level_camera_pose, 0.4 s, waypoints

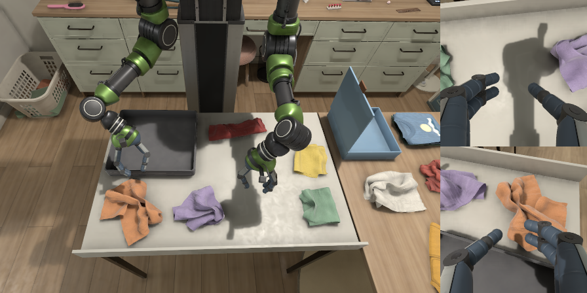R -267 768 409, 20 74 -64, -93 -5 -35, 32, tips 0 -25 145, 12 24 146, -12 24 147. L 141 745 344, 2 97 -26, -99 5 14, 42, tips 0 30 145, 12 -29 146, -12 -29 146. Base. Camera 868, 3 83 55, 100 -3 0
R433692352520574436407495465032t500500500i500500500m500500500 L535686336502597474401505514042t500500500i500500500m500500500 B500500500

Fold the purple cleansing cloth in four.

R433692352519574436407494465032i500501500m500501500 L536686336501597475401505514043 B500445500
